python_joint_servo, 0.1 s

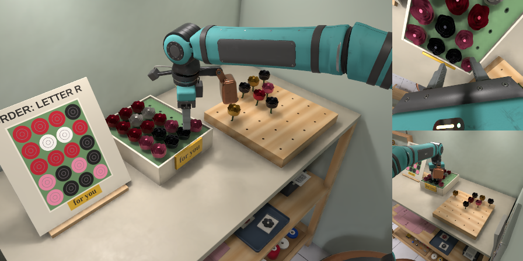R joints -20 7 94 0 78 146, 691 231 931, 0 0 -100, 81 -58 0, 56. Camera 71 706 1515, 60 -50 -63, -63 -77 1
arm.servo_j([-0.350, 0.131, 1.642, 0.001, 1.367, 2.542])
arm.gripper.move(0.056)

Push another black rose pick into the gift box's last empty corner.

arm.servo_j([-0.266, 0.120, 1.627, 0.001, 1.394, 2.459])
